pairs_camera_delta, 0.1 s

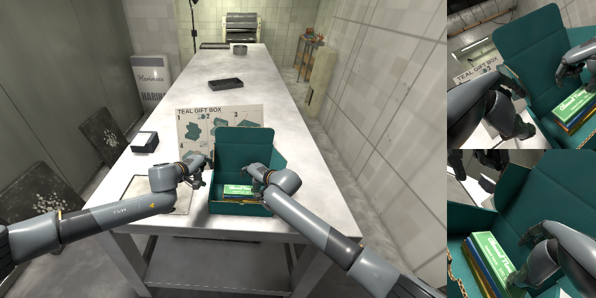R 103 133 805, -15 55 82, -42 -79 45, 34, tips 17 12 124, 27 81 125, 6 44 75, -13 40 67. L -65 96 747, 31 54 78, -27 84 -48, 34, tips 17 -11 124, 27 -81 124, 6 -44 75, -13 -40 67. Base. Head 3 38. Camera 683, 0 -79 -61

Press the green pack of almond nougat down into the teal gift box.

R: position x=+2 y=+8 z=+6 rotation rx=+0.0 ry=+0.1 rz=+0.3 grip=+7 thumb thumb_x=+1 thumb_y=-7 thumb_z=-1 index index_x=+0 index_y=-1 index_z=+0 middle middle_x=+0 middle_y=+0 middle_z=+0 ring ring_x=+0 ring_y=+0 ring_z=-1 | L: position x=+1 y=-4 z=+0 rotation rx=-0.1 ry=+0.2 rz=+0.2 grip=+1 thumb thumb_x=+0 thumb_y=+0 thumb_z=+0 index index_x=+0 index_y=-1 index_z=+1 middle middle_x=+0 middle_y=+0 middle_z=+0 ring ring_x=+0 ring_y=+0 ring_z=-1 | base forward=+0 left=+0 turn_left=+0.0
